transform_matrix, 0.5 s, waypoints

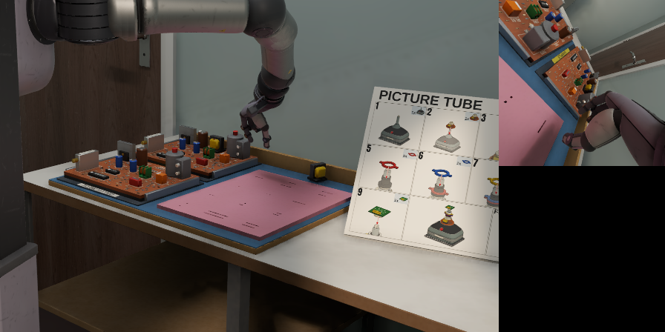R 571 -290 106, 25 -14 -96, 52 85 1, 26, tips 13 12 105, 13 66 105, 5 37 63, -9 34 55. Base. Camera -1056 -799 550, 91 30 -28, 32 -95 3
matrix: -0.817 0.522 0.247 0.571 0.502 0.853 -0.143 -0.290 -0.285 0.007 -0.958 0.106; gripper: 0.026; thumb: 0.013 0.012 0.105; index: 0.013 0.066 0.105; middle: 0.005 0.037 0.063; ring: -0.009 0.034 0.055
base: 0.000 0.000 0.000

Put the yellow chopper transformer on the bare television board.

matrix: -0.696 0.598 0.397 0.608 0.513 0.801 -0.307 -0.417 -0.502 -0.010 -0.865 0.077; index: 0.013 0.067 0.105
